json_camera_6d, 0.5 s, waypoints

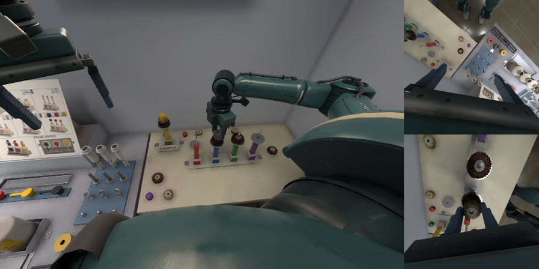R 62 -5 581, 0 68 73, 49 64 -59, 40. L -242 -46 279, 0 68 73, -85 38 -35, 110. Base. Head -31 47. Camera 621, 0 -68 -73
{"right": {"position": [0.062, -0.005, 0.581], "rotation": [0.871, -0.359, 0.337, 0.492, 0.638, -0.592], "gripper": 0.040}, "left": {"position": [-0.242, -0.046, 0.279], "rotation": [0.520, 0.625, -0.581, -0.854, 0.381, -0.354], "gripper": 0.110}, "base": [0.000, 0.000, 0.000], "head": [-0.547, 0.822]}

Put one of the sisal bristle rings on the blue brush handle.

{"right": {"position": [0.062, 0.006, 0.593], "rotation": [0.870, -0.360, 0.337, 0.493, 0.637, -0.593], "gripper": 0.054}, "left": {"position": [-0.242, -0.046, 0.279], "rotation": [0.520, 0.625, -0.581, -0.854, 0.381, -0.354], "gripper": 0.110}, "base": [0.000, 0.000, 0.000], "head": [-0.547, 0.822]}
